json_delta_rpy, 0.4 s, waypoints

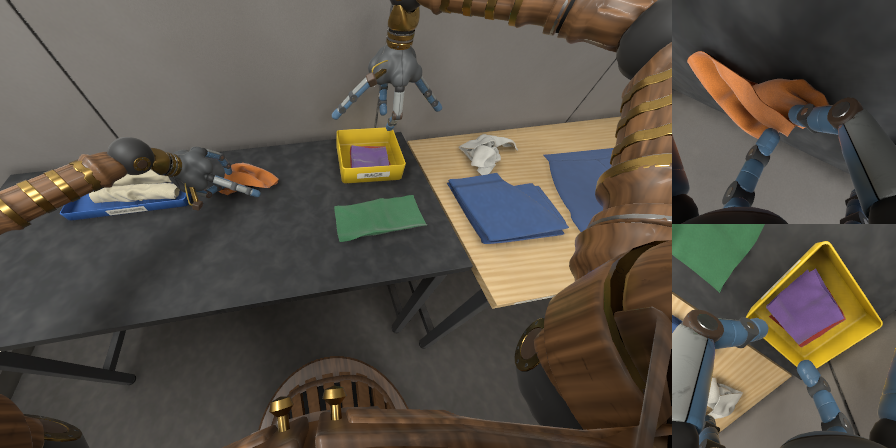R 754 -272 222, 0 -1 -100, 100 -4 0, 54, tips 0 -37 179, 146 0 157, 0 37 179, -146 0 157. L 777 238 47, 49 -41 -77, -59 49 -64, 22, tips 0 21 179, 146 0 157, 0 -21 179, -143 0 160. Base. Head -10 54. Camera 109 -12 644, 58 -10 -81, -17 -99 0

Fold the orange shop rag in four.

{"right": {"position": {"x": 0.2, "y": 0.0, "z": 0.4}, "thumb": {"thumb_x": 0.0, "thumb_y": -0.5, "thumb_z": 0.0}, "index": {"index_x": -0.7, "index_y": 0.0, "index_z": 0.6}, "middle": {"middle_x": 0.6, "middle_y": 0.3, "middle_z": -0.2}, "ring": {"ring_x": 0.1, "ring_y": 0.0, "ring_z": 0.1}}, "left": {"position": {"x": 17.9, "y": -12.3, "z": -0.5}, "rotation": {"roll": 0.0, "pitch": -0.1, "yaw": 0.0}, "thumb": {"thumb_x": 0.0, "thumb_y": -0.5, "thumb_z": 0.6}, "index": {"index_x": 0.1, "index_y": 0.0, "index_z": -0.1}, "middle": {"middle_x": 0.0, "middle_y": -0.6, "middle_z": 0.3}, "ring": {"ring_x": -4.1, "ring_y": 0.0, "ring_z": -4.1}}, "base": {"forward": 0.0, "left": -0.1, "turn_left": 0.0}}
